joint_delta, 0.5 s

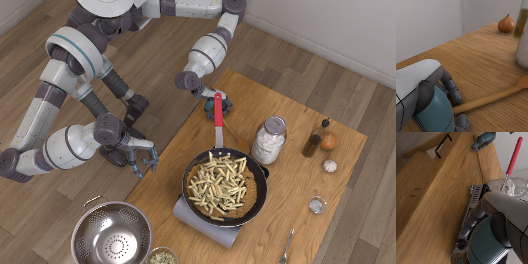R joints 54 72 4 129 77 -82 -48, 615 -419 145, 52 -41 -75, 34 90 -25, 22, tips 22 29 153, 22 87 154, 8 54 93. L joints 123 33 -100 125 45 -104 159, 689 42 0, 40 -25 -88, -52 -86 0, 14, tips 25 -33 133, 26 -80 135, 8 -54 93. Torso joints 353. Camera 1063 -869 1479, -24 45 -86, 85 52 4

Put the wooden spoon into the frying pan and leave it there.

R501500499500500500500500t500499500i500500500m500500500 L500500499500499500500489t500494500i501510500m500499500
